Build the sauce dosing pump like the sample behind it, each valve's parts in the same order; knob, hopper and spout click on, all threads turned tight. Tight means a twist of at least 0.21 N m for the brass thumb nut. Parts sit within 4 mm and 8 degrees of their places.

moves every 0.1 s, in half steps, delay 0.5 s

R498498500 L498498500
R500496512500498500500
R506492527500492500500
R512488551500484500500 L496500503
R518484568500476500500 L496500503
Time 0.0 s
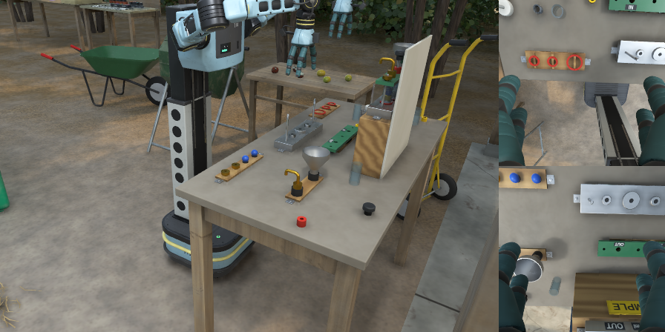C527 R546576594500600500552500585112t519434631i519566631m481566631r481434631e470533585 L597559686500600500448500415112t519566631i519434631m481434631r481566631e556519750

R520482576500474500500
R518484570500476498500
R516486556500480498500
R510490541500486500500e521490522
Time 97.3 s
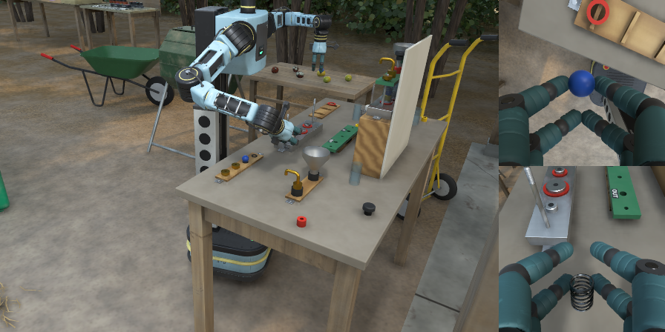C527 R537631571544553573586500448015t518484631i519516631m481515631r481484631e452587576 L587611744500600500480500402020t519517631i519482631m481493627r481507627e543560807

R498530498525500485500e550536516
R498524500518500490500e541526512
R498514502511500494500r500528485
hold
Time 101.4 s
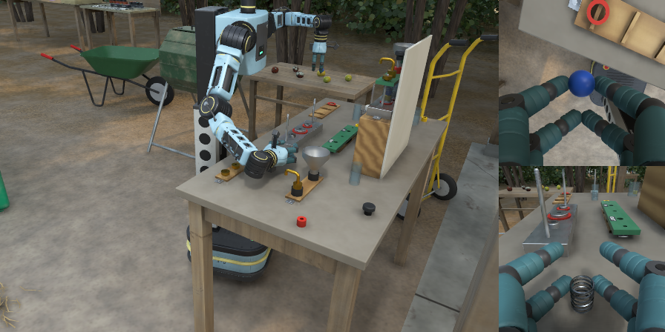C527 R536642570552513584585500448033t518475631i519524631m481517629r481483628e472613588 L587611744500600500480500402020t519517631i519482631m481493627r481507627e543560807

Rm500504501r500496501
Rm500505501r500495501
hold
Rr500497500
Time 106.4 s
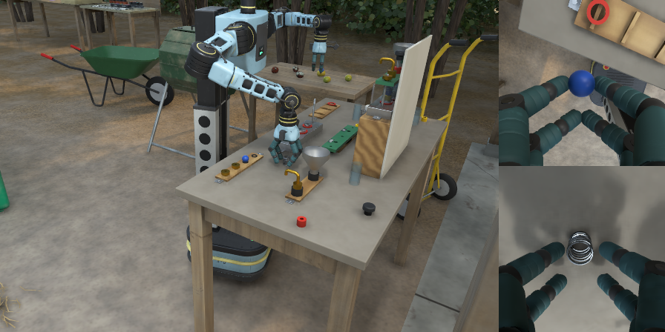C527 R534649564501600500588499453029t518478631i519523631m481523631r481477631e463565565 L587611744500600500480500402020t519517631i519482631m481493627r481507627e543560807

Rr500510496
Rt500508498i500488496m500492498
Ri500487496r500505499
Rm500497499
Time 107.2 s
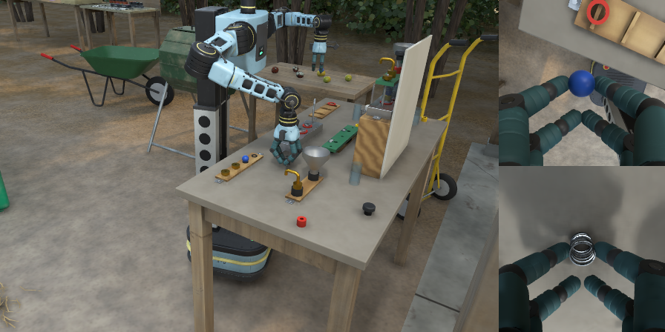C527 R534649564501600500588499453019t518483631i519518631m481509628r481491627e463565565 L587611744500600500480500402020t519517631i519482631m481493627r481507627e543560807

R498482500
R501468506
R519466531500494502500
R541474561500486502500
R564480593500474500500
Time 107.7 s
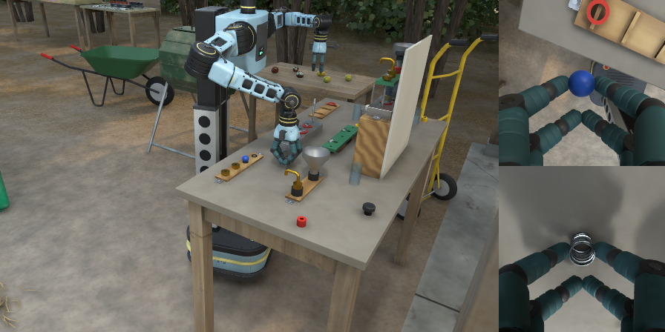C527 R534649564501600500588499453019t518483631i519518631m481508628r481493627e463565565 L587611744500600500480500402020t519517631i519482631m481493627r481507627e543560807

R576480613500464500500
R583478626500456500500e626478476
R584478632502450500500e642472487
R585478634502446500500e652468503
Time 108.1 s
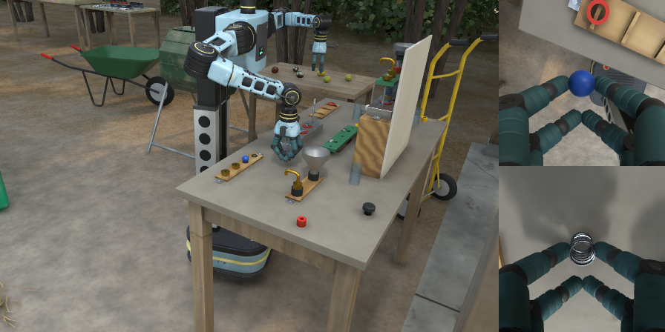C527 R535645566500600500589500454019t518483631i519518631m481508627r481493627e463565565 L587611744500600500480500402020t519517631i519482631m481493627r481507627e543560807

R581478636502442498500e655468519
R574476640502444498500
R562476644502446498500
R538478643502452500500
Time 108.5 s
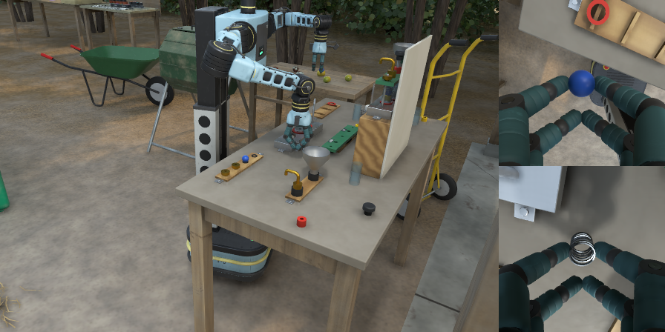C527 R548641584500600499596500472019t518483631i519518631m481508627r481493627e479562560 L587611744500600500480500402020t519517631i519482631m481493627r481507627e543560807

R518480635502458500500e603486554
R499482615502468500500e580488551
R491486594502478500500e562490544
R489494564502486500500
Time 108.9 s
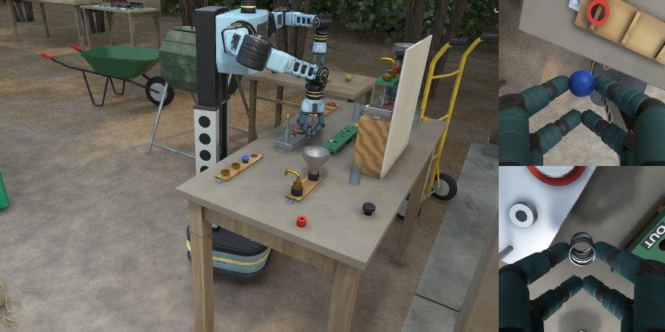C527 R563638607500600499600500505019t518483631i519518631m481508627r481493627e506556563 L587611744500600500480500402020t519517631i519482631m481493627r481507627e543559807

R492502540
R496508519502496500500
R497508507
hold
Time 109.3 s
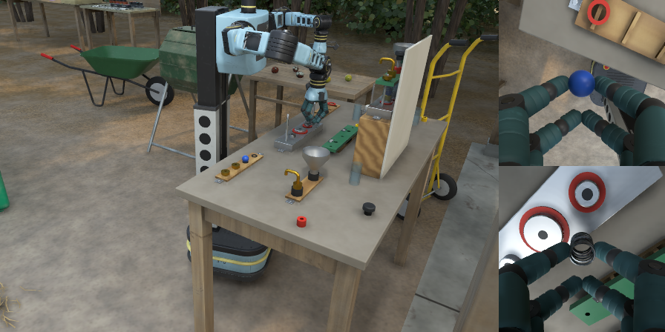C527 R568634631500600499595500531019t518483631i519518631m481508627r481493627e526554572 L587611745500600500480500402020t519517631i519482631m481493627r481507627e543560807

R498502498
hold
hold
hold
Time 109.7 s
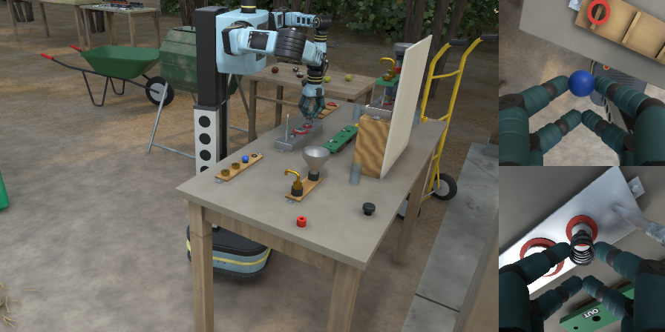C527 R566634640500600499593500537019t518483631i519518631m481508627r481493627e532554577 L587611745500600500480500402020t519517631i519482631m481493627r481507627e543560807

R498500498
R497500496
hold
hold
R498500498
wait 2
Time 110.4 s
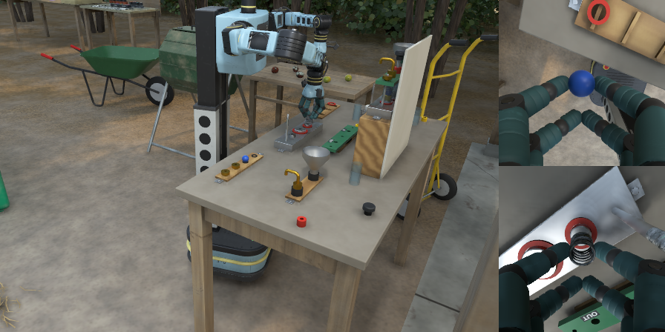C527 R567635640500600500593500537019t518483631i519518631m481508627r481493627e532554577 L587611745500600500480500402020t519517631i519482631m481493627r481507627e543560807

R496508501t500507498i500488496m500500499r500499500
R496514503m500501500
R496518503t500506498i500489496
R496516501i500490496m500502501r500499501
R498510498i500490497r500498501
R498506498
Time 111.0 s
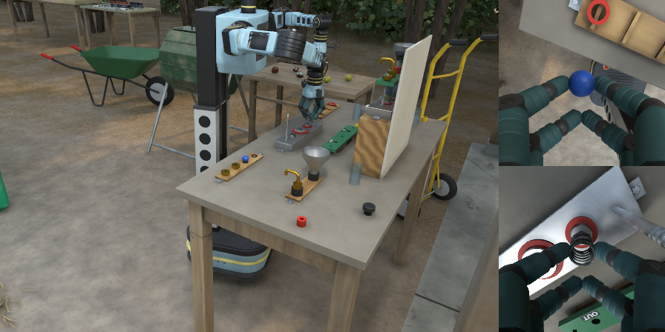C527 R567635640500600500593500537019t518483631i519518631m481507627r481493627e532554577 L587611745500600500480500402020t519517631i519482631m481493627r481507627e543560807

Rt500505499i500491497
hold
Rm500501501
hold
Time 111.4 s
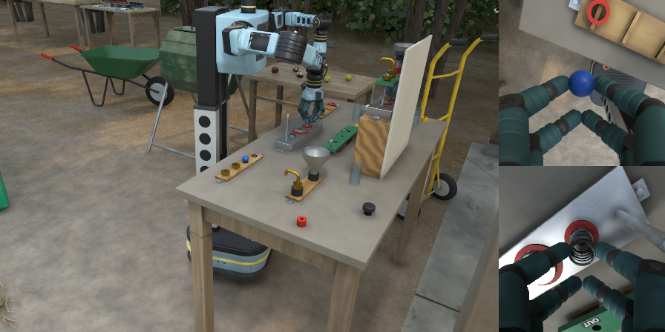C527 R566638640500600500593500537019t518482631i519518631m481509628r481492628e533556577 L587611745500600500480500402020t519517631i519482631m481493627r481507627e543560807

hold
Rt500503499i500495499
Rt500500499i500501500m500499499
Rt500498500i500502500m500502499r500498500
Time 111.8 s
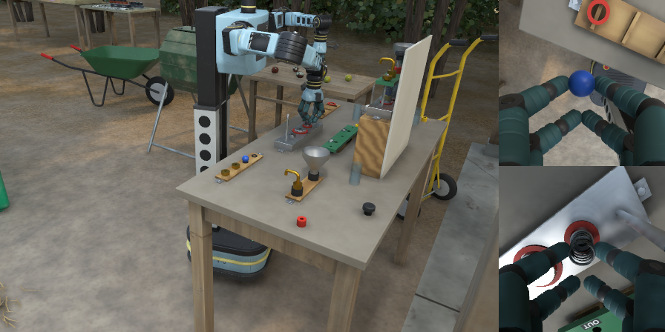C527 R566639640500600500593500537020t518482631i519518631m481509628r481491628e533556577 L587611745500600500480500402020t519517631i519482631m481493627r481507627e543560807

Rt500496500i500504500m500504500r500495500
Rt500495500i500504499m500505500r500495500
Rt500497500i500503500m500506501r500494501
Ri500501500m500507502r500493502
Rm500507502r500493502
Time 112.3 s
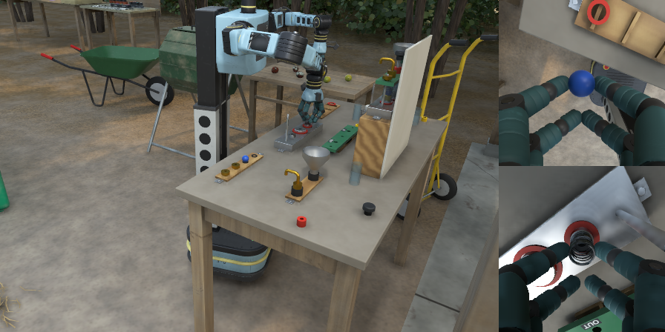C527 R566639640500600500593500537022t518481631i519519631m481510629r481491628e533556577 L587611745500600500480500402020t519517631i519482631m481493627r481507627e543560807

Rr500494502
Rm500504501r500496501
Rr500497501
hold
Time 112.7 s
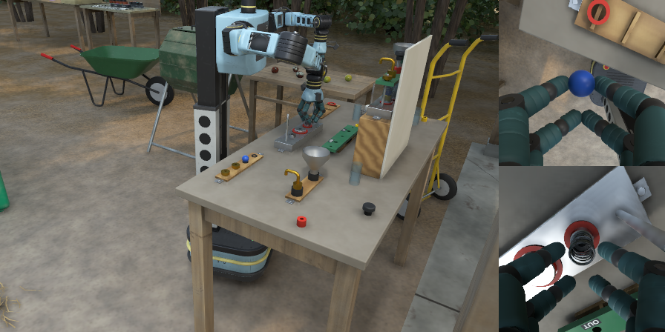C527 R566639640500600500593500537030t518477631i519523631m481516629r481485629e533556577 L587611745500600500480500402020t519517631i519482631m481493627r481507627e543560807

hold
R498482498 L492498479
R497464495i500501500m500501500r500499500 L485496456500498500500
R496454472502508498500 L478494425
R492458442502520500500 L472494402500496500500
R490466400500540500500e417486446 L467492378500494500500
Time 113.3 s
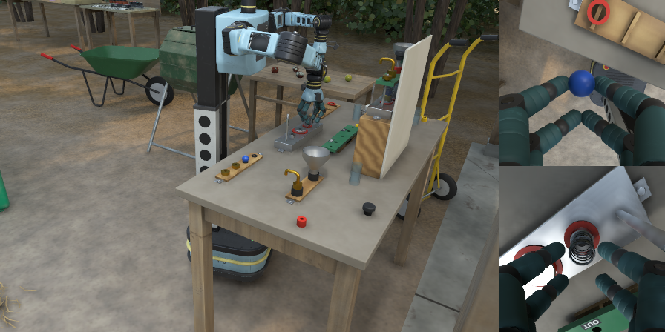C527 R566639640500600500593500537030t518477631i519523631m481522631r481478631e533556577 L587611745500600500480500402020t519517631i519482631m481493627r481507627e543560807

R487474368500556500500e391492439 L461490363500492500500
R485478350500572500500e378500443 L458490354498492500500e618460390
R484480344500582500500e380510455 L455490350498490500500
R485482348498588500500 L455490350498490500500
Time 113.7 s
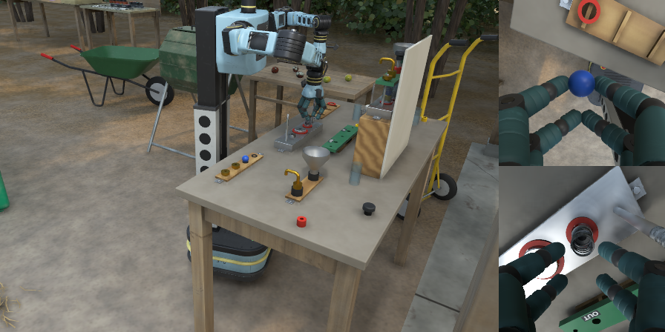C527 R566634639500600500593500536030t518477631i519523631m481523631r481477631e531554576 L585611738500600500481500402020t519517631i519482631m481493627r481507627e548558805

R484482354498592502500 L455492350498490500500
R485484360498592502500 L457492350498490500500
R487482366498592500500 L459492349498488498500
R491482367498592500500 L457492350498488498500
